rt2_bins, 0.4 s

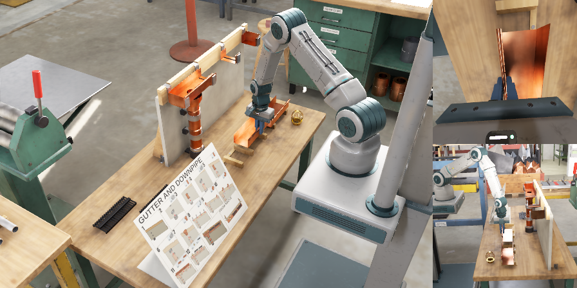R 503 -226 93, 1 0 -100, 100 -1 1, 7. Base. Camera -133 1072 1211, 43 -64 -64, -85 -53 -4

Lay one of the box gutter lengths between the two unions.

0 129 128 146 128 128 128 254 128 128 128
